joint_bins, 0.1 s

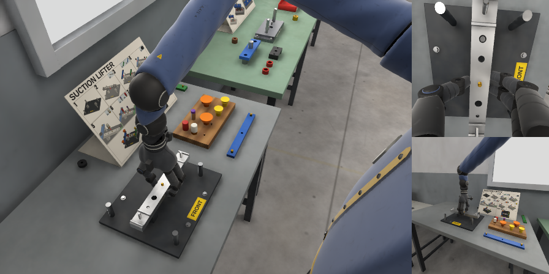R joints 105 8 -119 108 -60 7 -6, 639 88 71, -2 -1 -100, -97 -24 2, 34, tips 0 -30 176, 15 26 178, -15 26 178. Torso joints 755. Base. Camera 180 466 856, 43 -56 -71, -79 -61 0

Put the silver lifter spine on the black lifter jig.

128 128 128 128 128 128 128 52 128 118 130 128 136 130 128 136 130 128 128 128 128
